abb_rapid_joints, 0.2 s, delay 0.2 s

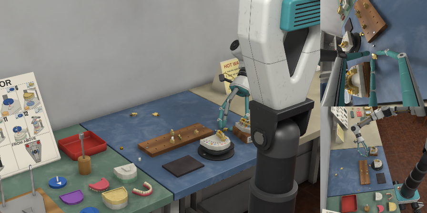R joints 57 45 -85 54 129 -80 60, 487 -280 14, -29 69 -67, 27 -61 -74, 25, tips 0 -20 199, 17 6 199, -17 6 199. Torso joints 515. Base. Camera -753 878 869, 74 -52 -42, -58 -82 -1
MoveAbsJ [57.3,44.6,-84.7,53.5,128.5,-80.2,60.3], vmax, fine, tool0;
g_MoveTo 24.5;
Set_thumb [0.0,-20.2,199.4];
Set_index [16.8,6.3,198.6];
Set_middle [-16.7,6.1,198.6];
Set_torso [514.6];
Set_base [0.0,0.0,0.0];

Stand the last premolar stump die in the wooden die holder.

MoveAbsJ [57.2,44.4,-84.8,53.4,128.4,-80.1,60.3], vmax, fine, tool0;
g_MoveTo 13.8;
Set_thumb [0.0,-12.4,199.4];
Set_index [10.8,6.1,199.3];
Set_middle [-10.9,6.4,199.3];
Set_base [0.0,-0.1,0.0];
